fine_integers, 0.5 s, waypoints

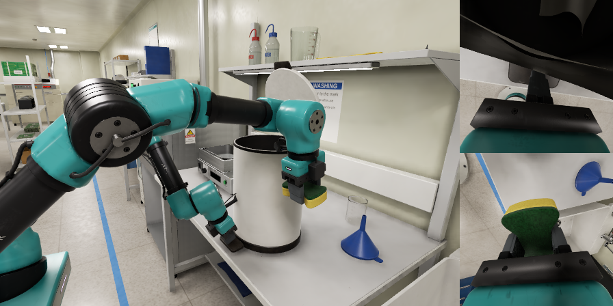R 779 -202 276, 19 7 -98, 96 19 20, 44. L 667 26 33, 42 8 -91, 20 -98 0, 0. Camera 394 -678 539, 35 90 -27, 93 -36 0
77873,-20174,27620,19117,23413,2690,4420,66743,2587,3259,-30089,-2993,-6707,0

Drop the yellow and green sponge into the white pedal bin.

77189,-12706,37463,18656,22837,3963,4168,66724,2574,2627,-30125,-2860,-6625,0
